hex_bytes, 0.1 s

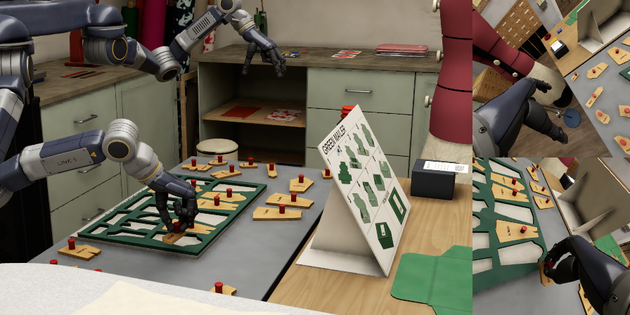R -134 537 1287, 0 100 -1, 90 0 43, 8, tips 15 35 125, 24 58 125, 7 58 126, -10 40 63, -21 39 57. L 79 323 1995, 0 100 0, -93 0 36, 96, tips 15 12 123, 23 -106 124, 6 -106 125, -10 -40 66, -21 -39 60. Base. Camera 612, 0 29 96, 100 1 0

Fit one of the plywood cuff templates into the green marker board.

96588480780F8107F0FFF800800800800800800800800800800800800800800800800800800800800800000800800800800800800800800800800800800800800800800800800
